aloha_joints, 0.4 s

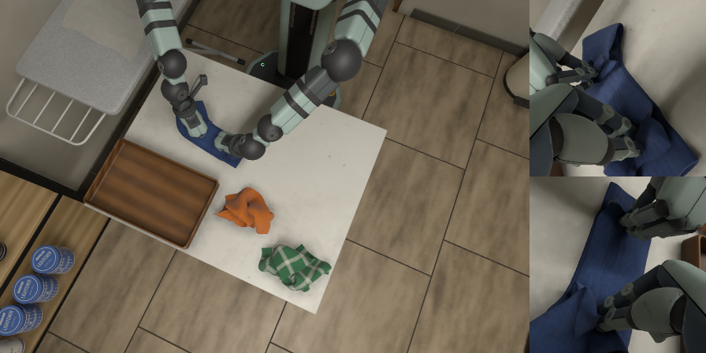R joints 107 18 50 79 41 -20 -77, 545 -108 29, -20 -28 -94, 54 77 -35, 0, tips 11 34 106, 20 42 105, 5 44 106, -8 36 47. L joints 99 6 40 58 5 -47 -98, 564 6 18, 0 0 -100, 12 99 0, 0, tips 13 -31 106, 20 -42 106, 7 -42 107, -9 -36 47. Torso joints 711. Base. Camera 864 267 1065, -24 -12 -96, -41 91 -1
[1.729, 0.105, 0.695, 1.014, 0.090, -0.819, -1.708, 0.00, 0.013, -0.031, 0.106, 0.020, -0.042, 0.106, 0.007, -0.042, 0.107, -0.009, -0.036, 0.047, 1.870, 0.306, 0.869, 1.379, 0.708, -0.340, -1.337, 0.00, 0.011, 0.034, 0.106, 0.020, 0.042, 0.105, 0.005, 0.044, 0.106, -0.008, 0.036, 0.047, 0.711, 0.000, 0.000, 0.000]

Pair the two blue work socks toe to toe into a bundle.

[1.725, 0.103, 0.694, 1.009, 0.091, -0.821, -1.708, 0.01, 0.014, -0.053, 0.098, 0.017, -0.033, 0.102, 0.004, -0.032, 0.101, -0.009, -0.035, 0.047, 1.879, 0.322, 0.867, 1.399, 0.707, -0.335, -1.337, 0.05, 0.012, 0.027, 0.105, 0.021, 0.052, 0.106, 0.005, 0.052, 0.105, -0.008, 0.035, 0.051, 0.710, 0.000, 0.000, 0.000]
